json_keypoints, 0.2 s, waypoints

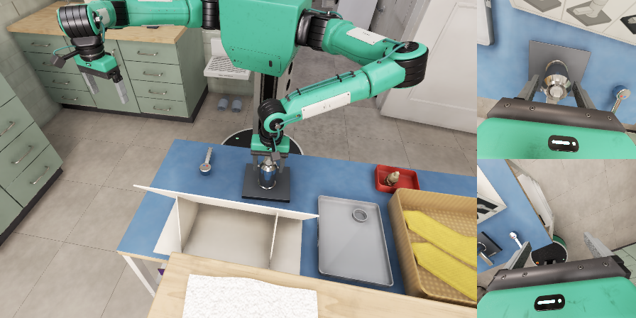R 699 -240 301, 0 0 -100, 0 -100 0, 110. L 594 251 99, 0 1 -100, 32 -95 -1, 70. Camera 1162 432 759, -61 -31 -72, -44 90 -1
{"right": {"points": [699.4, -239.6, 421.5, 699.2, -174.8, 301.3, 699.1, -304.8, 301.6]}, "left": {"points": [594.3, 250.0, 219.2, 608.8, 208.8, 98.7, 579.8, 294.1, 99.7]}}

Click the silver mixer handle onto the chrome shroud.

{"right": {"points": [699.3, -239.7, 421.4, 699.2, -174.8, 301.4, 699.1, -304.8, 301.5]}, "left": {"points": [595.0, 249.4, 233.6, 609.5, 208.2, 113.1, 580.6, 293.5, 114.1]}}
